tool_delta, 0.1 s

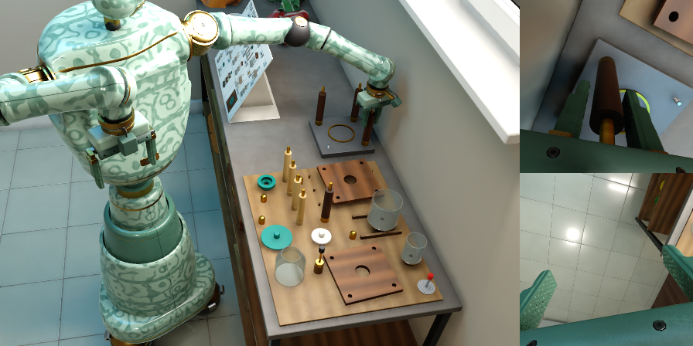R -253 824 837, 0 100 -1, 79 0 61, 110. L 405 1186 1463, 0 100 0, -91 0 -42, 34. Base. Camera 1314, 2 70 71, 100 -3 0

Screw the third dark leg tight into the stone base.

R500500500 L500501501501501500481 B500500500
